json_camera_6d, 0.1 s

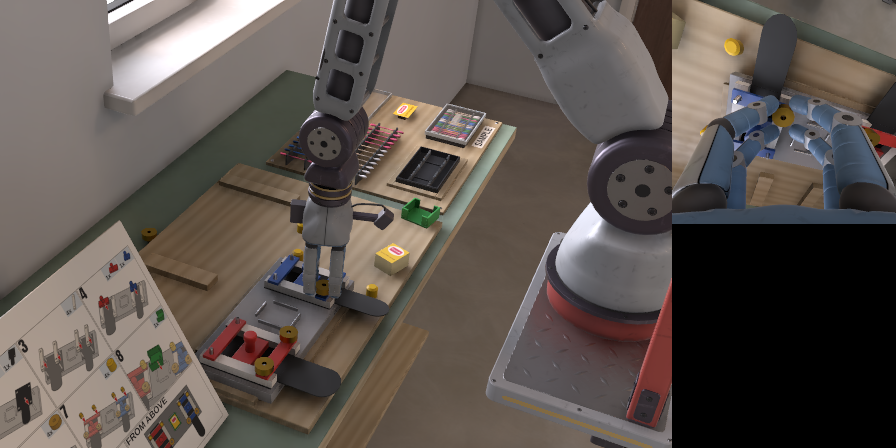R -18 85 1346, -6 82 56, -8 56 -83, 10, tips 18 -13 147, 18 14 146, -18 13 147, -18 -13 147. Camera 899, 6 -83 -56
{"arm": {"position": [-0.018, 0.085, 1.346], "rotation": [0.994, 0.100, -0.035, -0.085, 0.559, -0.825], "gripper": 0.010, "thumb": [0.018, -0.013, 0.147], "index": [0.018, 0.014, 0.146], "middle": [-0.018, 0.013, 0.147], "ring": [-0.018, -0.013, 0.147]}}

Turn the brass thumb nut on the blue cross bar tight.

{"arm": {"position": [-0.018, 0.086, 1.348], "rotation": [0.896, -0.200, 0.397, 0.439, 0.531, -0.725], "gripper": 0.002, "thumb": [0.018, -0.008, 0.147], "index": [0.018, 0.010, 0.146], "middle": [-0.018, 0.008, 0.147], "ring": [-0.018, -0.008, 0.147]}}
